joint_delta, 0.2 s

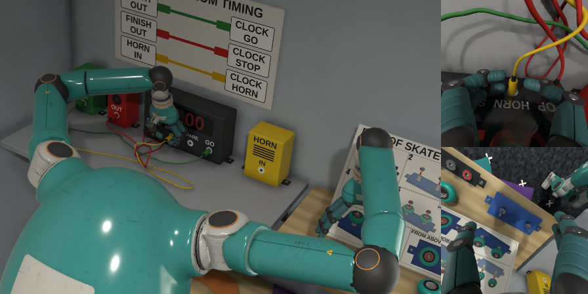R joints 121 125 -65 118 118 -107 -98, 332 -437 145, 0 1 -100, -57 82 1, 126, tips 0 -75 146, 12 74 147, -12 74 147. L joints 110 73 -62 106 87 -91 -30, 561 215 35, 22 0 -97, -3 100 0, 27, tips 0 23 129, 12 -21 130, -12 -21 130. Torso joints 343. Base. Camera -851 -671 1051, 76 38 -52, 49 -87 8

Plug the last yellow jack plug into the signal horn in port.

R500501499501500501500500 L525519498527526486521502t500501501i500498500m500499501 B500500500
